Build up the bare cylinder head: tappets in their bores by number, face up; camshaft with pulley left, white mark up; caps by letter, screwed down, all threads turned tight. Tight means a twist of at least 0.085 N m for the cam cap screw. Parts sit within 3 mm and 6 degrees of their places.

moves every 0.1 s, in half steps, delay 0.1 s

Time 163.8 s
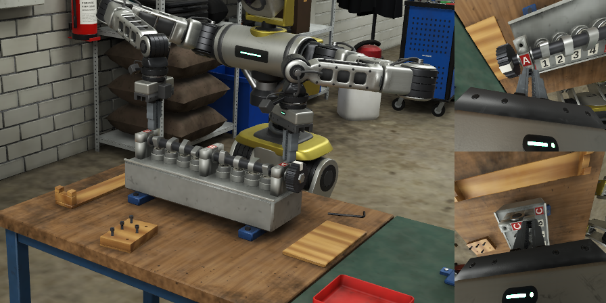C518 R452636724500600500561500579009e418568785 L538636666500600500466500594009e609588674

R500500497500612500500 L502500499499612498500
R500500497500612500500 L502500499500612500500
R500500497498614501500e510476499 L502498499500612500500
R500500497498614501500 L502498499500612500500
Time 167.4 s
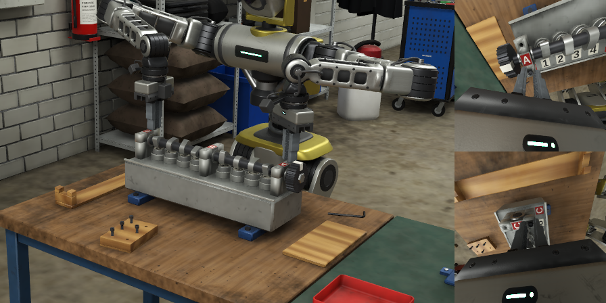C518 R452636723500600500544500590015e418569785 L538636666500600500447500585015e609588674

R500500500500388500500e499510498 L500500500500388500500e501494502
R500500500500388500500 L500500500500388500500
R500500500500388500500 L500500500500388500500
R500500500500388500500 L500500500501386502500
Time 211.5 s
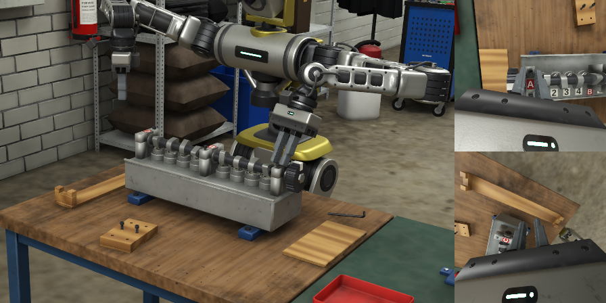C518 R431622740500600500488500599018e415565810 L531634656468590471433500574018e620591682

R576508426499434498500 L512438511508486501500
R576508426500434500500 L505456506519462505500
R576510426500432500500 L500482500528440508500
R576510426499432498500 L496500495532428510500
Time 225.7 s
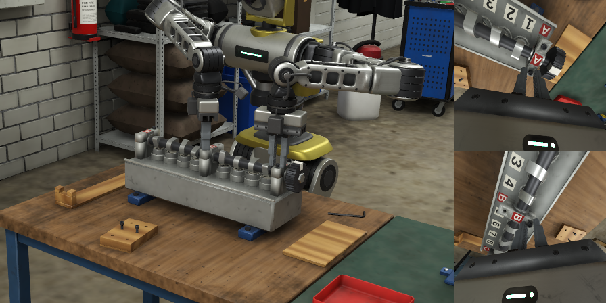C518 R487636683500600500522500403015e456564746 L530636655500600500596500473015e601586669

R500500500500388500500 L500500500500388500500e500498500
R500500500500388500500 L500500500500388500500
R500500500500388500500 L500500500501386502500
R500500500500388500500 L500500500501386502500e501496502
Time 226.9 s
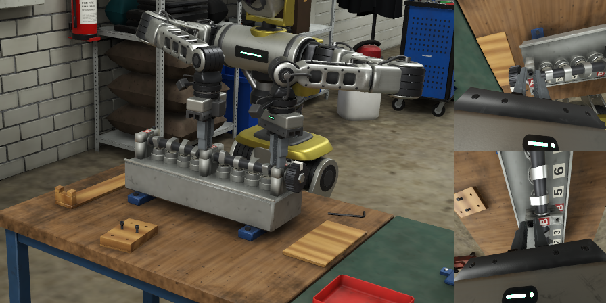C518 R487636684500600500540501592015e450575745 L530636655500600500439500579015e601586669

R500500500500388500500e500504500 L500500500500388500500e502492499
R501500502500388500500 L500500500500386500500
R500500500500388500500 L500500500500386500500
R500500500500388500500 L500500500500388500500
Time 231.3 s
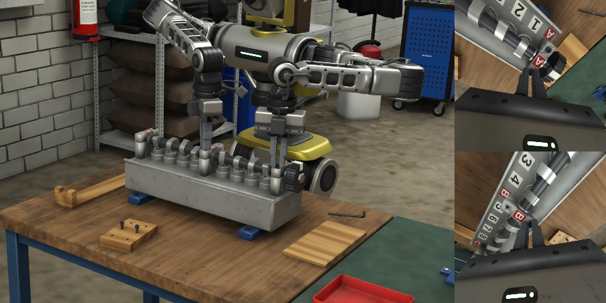C518 R488636684500600500520500402009e456564746 L530636655500600500595500470008e601587669

R499498498501612502500 L500498500500612500500
R499498498498606501510 L500498500500604500510
R499498498498566501506 L500498500500566500507
R500500500500524500500 L500500500500524500500
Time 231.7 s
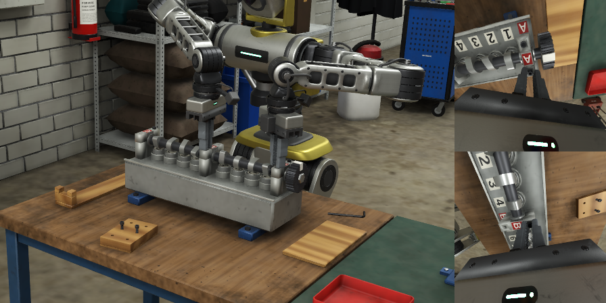C518 R487636683500600500437500422019e460560747 L530636655500600500538500408017e601587669

L500502500500504500500
R500500500500492500500 L500502500500492500500
R501500502501452502500 L500500500500454500500e501490502
R500500500500412500500 L500500500500412500500
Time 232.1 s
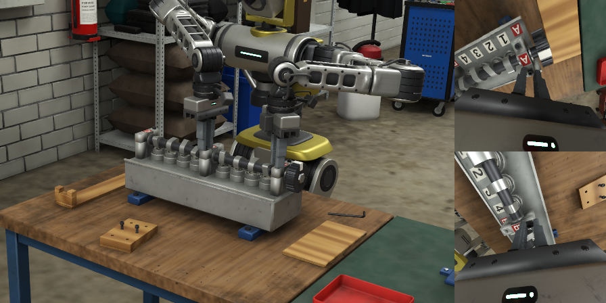C518 R487636683500600500435500424015e460560747 L530636655500600500536500407015e601588669

R500500500500392500500e486514499 L500500500500392500500
R498500501500388500500 L500500500500388500500
R500500500500388500500 L500500500500386500500
R500502500500388500500 L500500500500388500500
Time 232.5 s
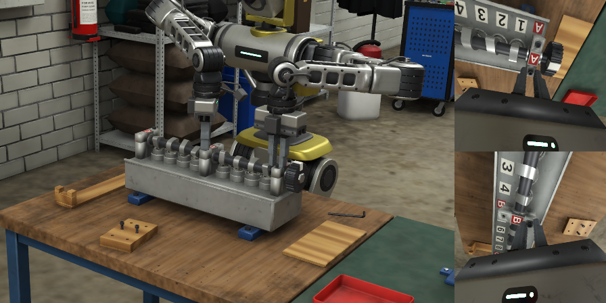C518 R487636683500600500502500400015e457563746 L530636655500600500589500454015e601586669

R500500500500388500500 L500500500500388500500
R500500500500388500500 L500500500500388500500
R500500500500388500500 L500500500500388500500e504494502
R500500500500386500500 L500500500500388500500
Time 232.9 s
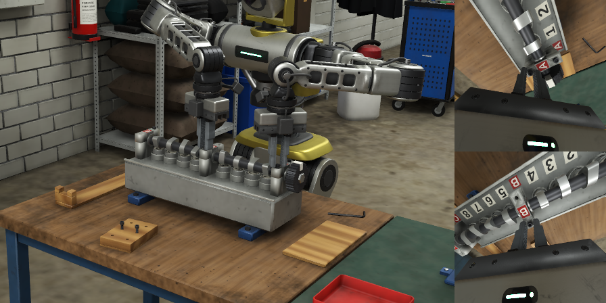C518 R487636684500600500576500434015e454567746 L530636655500600500594500535015e601587669

R500500500500386500500 L500500500501386502500
R500500500500388500500 L500500500501386502500
R500500500500388500500 L500500500500388500500
R500500500500388500500 L500500500500388500500e501492502
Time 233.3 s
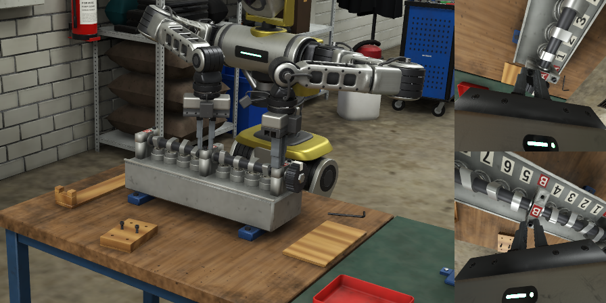C518 R487636683500600500599500513015e452571745 L530636655500600500536500593015e601587669

R500500500500388500500 L500500500500388500500
R500500500500388500500e497510497 L500498500500388500500
R500500500500388500500 L500500500500388500500
R502500499502388499500 L500500500500388500500
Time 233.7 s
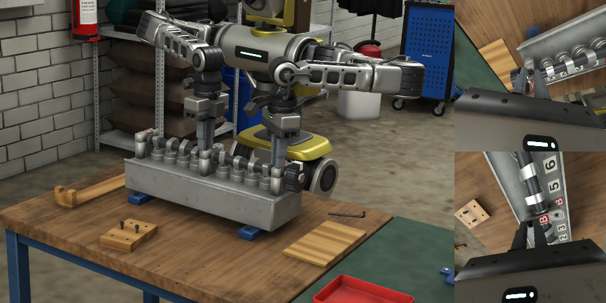C518 R487636684500600500557501582015e450574745 L530636655500600500456500590015e601586669

R500500500500388500500 L500500500500388500500
R500500500500388500500 L500500500500388500500
R500500500500388500500 L500500500501386502500
R500502500500388500500 L500500500501386502500e501494502
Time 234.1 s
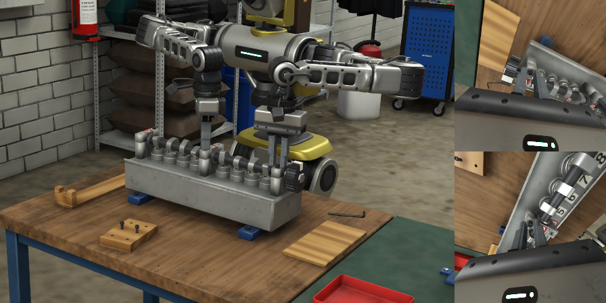C518 R487636683500600500478500598015e450577745 L530636655500600500404500528015e601586669

R500500500500386500500 L500500500500388500500
R500500500500386500500 L498500501500388500500
R500500500500388500500 L500500500500388500500
R500500500500388500500 L502500499500388500500
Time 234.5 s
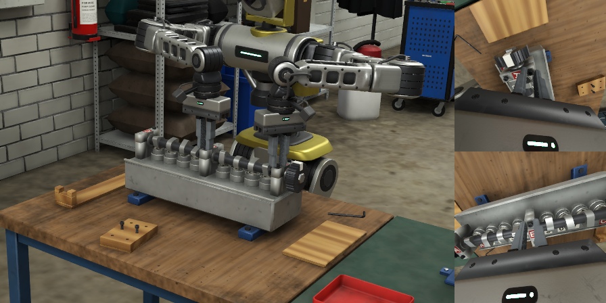C518 R487636683500600500413500549015e449580745 L530636655500600500415500447015e601585669

R500500500500388500500 L500500500500388500500e497494500
R500500500500396500500 L500500500500394500500
R500500500500434500500 L500500500500434500500
L500502500500476500500
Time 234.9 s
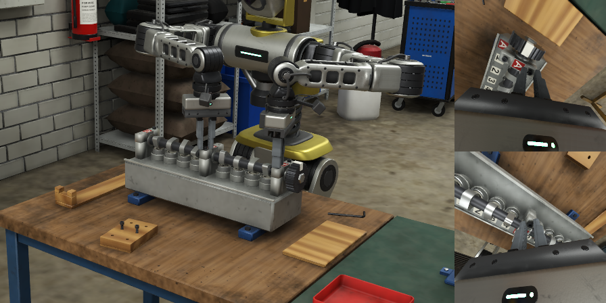C518 R487636683500600500405500470015e449581745 L530636655500600500481500402015e601585669

R500500500501496502500
hold
R500500500500500500500
R500500500500500500486 L500500500500500500485
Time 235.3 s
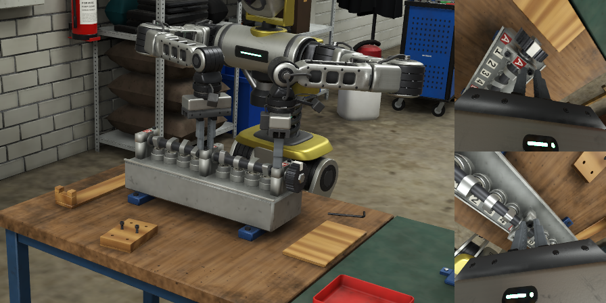C518 R487636683500600500408500460015e449582744 L530636655500600500491500400015e601585669

hold
hold
R500500500
R500500500500508500500 L500500500500508500500
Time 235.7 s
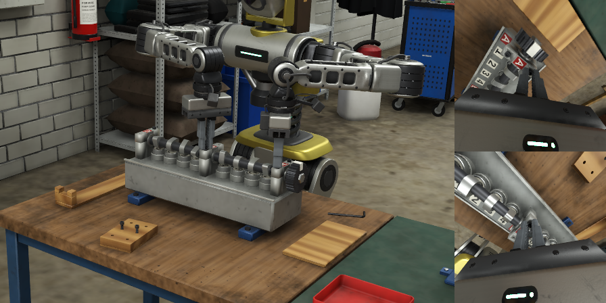C518 R487636684500600500408500460009e449582744 L530636655500600500491500400009e601585669

R500500500500548500500 L500500500500546500500
R500500500500588500500e501486502 L500500500500588500500
R500500500500608500500 L502500499500608500500
R500500500498612501500 L502500499500612500500
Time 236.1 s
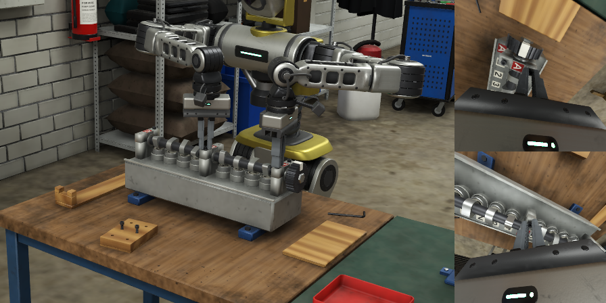C518 R487636683500600500400500502009e449580745 L530636655500600500450500413009e601585669

R500500500500612500500 L502500499500612500500e501496502
R500500500500612500500 L500500497500612500500
R500500500500612500500 L499500498500612500500
R502500499500612500500 L499500498500612500500
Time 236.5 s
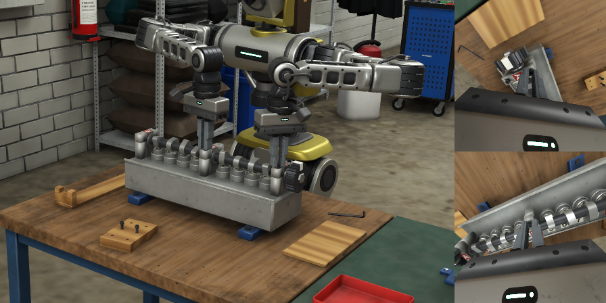C518 R487636684500600500435500576009e449578745 L530636655500600500402500479009e601585669

R502500499500612500500 L499498498498612501500
R502500499500612500500 L499498498498614501500e504498502
R502500499500612500500 L499498498500614500500
R502500499500612500500 L499498498500612500500
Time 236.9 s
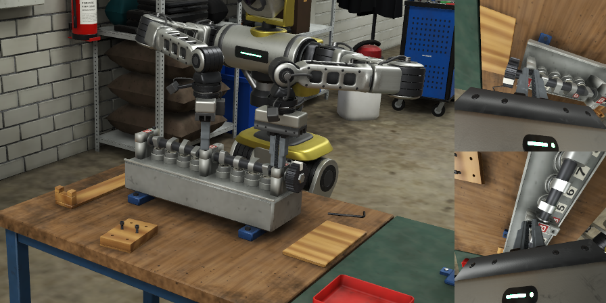C518 R487636684500600500512500599009e450577745 L530636655500600500419500559009e601586669

R502500499500614500500e505480503 L499498498500612500500
R502500499498614501500 L499498498498612501500
R500500497498612501500 L499498498498612501500
R500500497500612500500 L497498500500612500500e500496500
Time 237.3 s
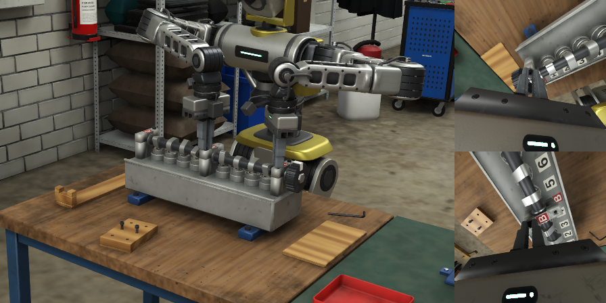C518 R487636684500600500582500557009e451573745 L530636655500600500489500599009e601586669

R500500497500612500500 L497498500500612500500
R500500497498612501500 L497498500500614500500
R500500497498612501500 L497498500500614500500
R500500497498612501500 L498498501500612500500
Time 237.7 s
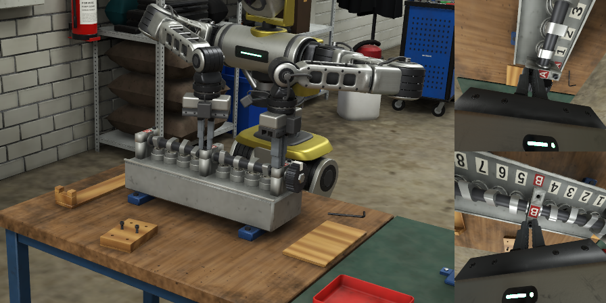C518 R487636684500600501595500468009e453569746 L530636655500600500574500567009e601587669

R500500497498614501500 L498498501500612500500e497496500
R500500497498614501500 L498498501500612500500
R499500498498612501500 L498498501500612500500
R499500498498612501500e515476503 L498498501500614500500
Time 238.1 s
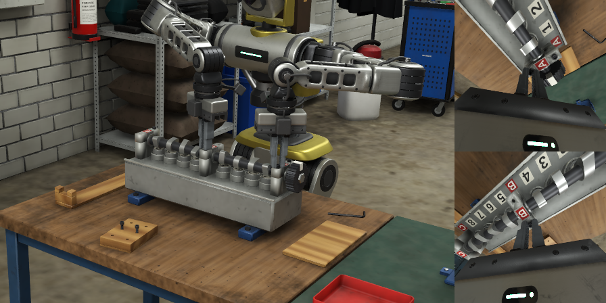C518 R488636684500600500549500413009e454567746 L530636655500600500600500501009e601586669

R499500498500612500500 L500498500500614500500
R499500498500612500500 L500498500500612500500
R499500498498612501500 L500498500502612499500
R499500498498606501510 L500498500500604500510e497496500
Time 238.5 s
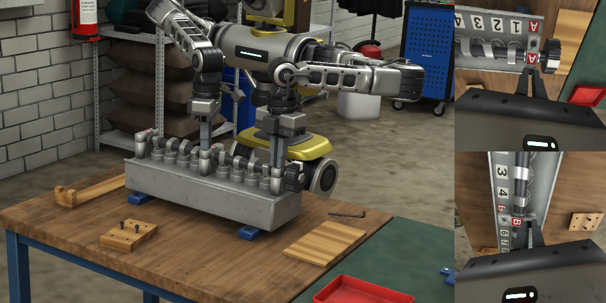C518 R488636684500600500468500405009e457562746 L530636655500600500568500426009e601587669

R499498498500566500506 L500498500500566500506
R499498498500524500500 L500498500500524500500
hold
R501500502501492502500 L500500500500492500500
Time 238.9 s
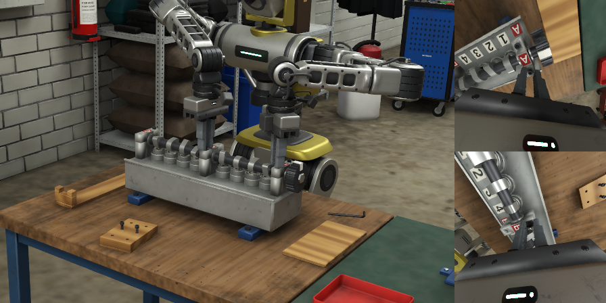C518 R487636683500600500433500426015e460560747 L530636655500600500534500406015e601587669

R501500502500452500500 L501500502500454500500
R500502500500412500500 L501500502500412500500
R497502500500392500500 L500500500500392500500
R500500500500388500500 L500500500500388500500e501492502
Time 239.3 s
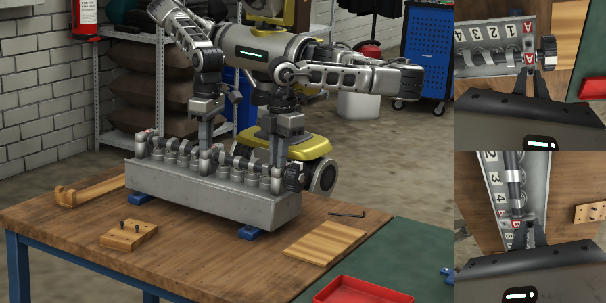C518 R487636684500600500471500404015e458562746 L530636655500600500570500429015e601587669

R500498500500388500500 L500500500500388500500
R500500500500388500500 L500500500500388500500
R500500500500388500500 L500500500501386502500
R500500500500388500500 L500500500500386500500
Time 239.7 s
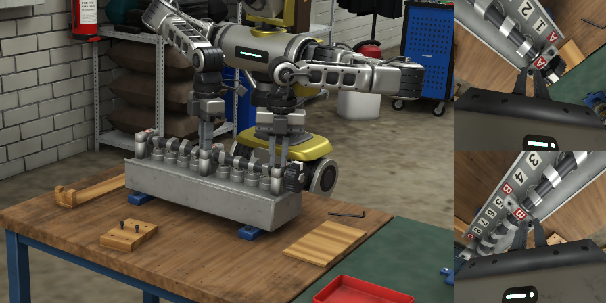C518 R487636683500600500552500414015e455566746 L530636655500600500600500504015e601586669

R500500500500388500500 L500500500500388500500
R500500500500386500500 L500500500500388500500e500498500
R500500500500386500500 L500500500500388500500
R500500500500388500500 L500500500500388500500
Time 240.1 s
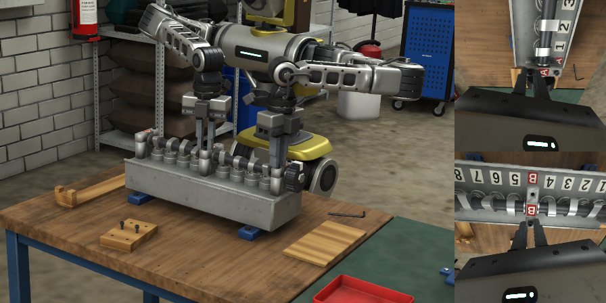C518 R487636684499600500598500482015e452570746 L530636655500600500564500577015e601587669

R500502500500388500500 L500502500501388502500e501498502
R500500500502388499500 L500500500501388502500
R500500500502388499500e497508500 L500498500500388500500
R500500500500388500500 L500500500500388500500
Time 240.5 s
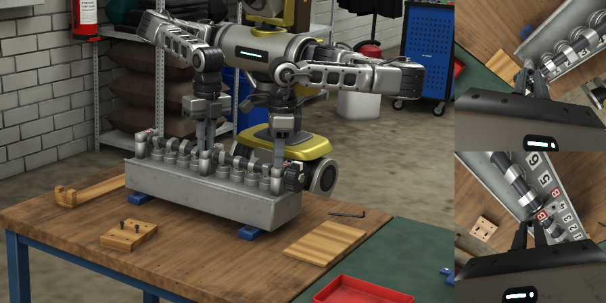C518 R487636684500600500580500560015e451574745 L530636655500600500486500599015e601586669

R500500500500388500500 L500500500500388500500
R500500500500388500500 L500500500500386500500e497494500
R500500500500388500500 L499500498500386500500
R500500500500388500500 L500500500501388502500
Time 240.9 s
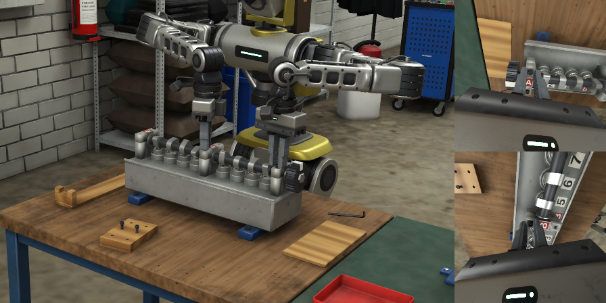C518 R487636683500600500509500600015e450576745 L530636655500600499417500555015e601586669

R502500499500388500500 L500500500501388502500
R500500500500388500500 L500500500500388500500
R500500500500388500500 L500500500500388500500e501492502
R500500500502388499500 L500500500500388500500
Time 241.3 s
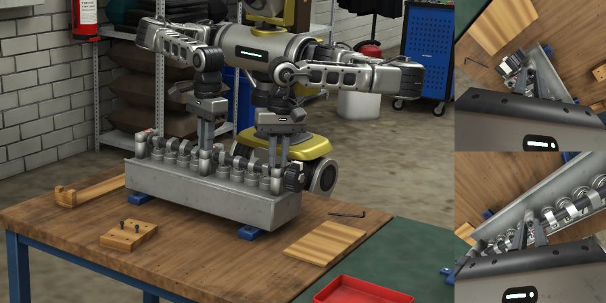C518 R487636683500600500432500574015e449578745 L530636655500600500403500476015e601586669

R500500500502386499500 L500500500500388500500
R500500500500386500500 L500500500500388500500
R500500500500388500500 L500500500500388500500
R500500500500396500500 L500500500500394500500
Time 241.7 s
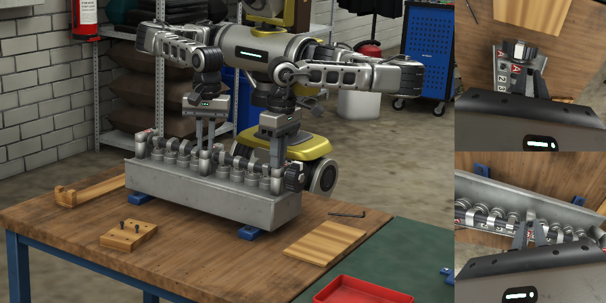C518 R487636684500600500400500499015e449581745 L530636655500600500453500412015e601585669

R500500500500434500500 L500500500500434500500
R500500500500476500500 L500500500500476500500
hold
hold
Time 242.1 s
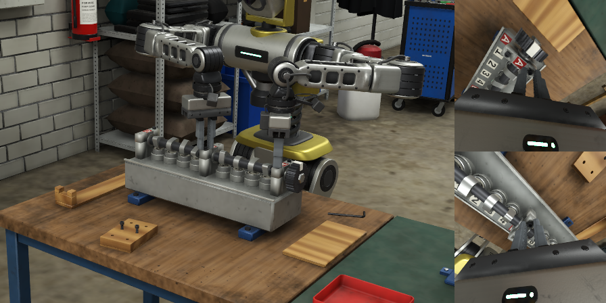C518 R487636683500600500408500460015e449582744 L530636655500600500491500400015e601586669

R501500502500500500485 L500500500500500500485
hold
R500500500
hold
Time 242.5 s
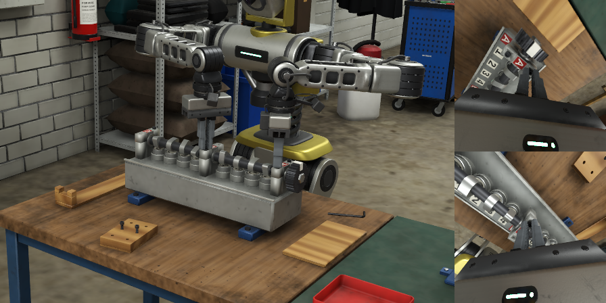C518 R487636684500600500408500460008e449582744 L530636655500600500491500400008e601586669

R500500500500508500500 L500500500500508500500
R500500500500546500500 L500500500500548500500e504494502
R500500500500588500500 L500500500500588500500
R500500500500608500500 L500500500500608500500
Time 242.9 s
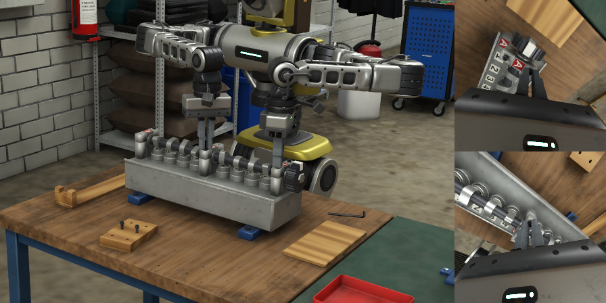C518 R487636683500600500402500482008e449581744 L530636655500600500468500405008e601585669

R500500500500612500500e501486502 L500500500500612500500
R500500500500612500500 L500500500500612500500
R500500500500612500500 L499500498500612500500
R502500499500612500500 L499500498500612500500
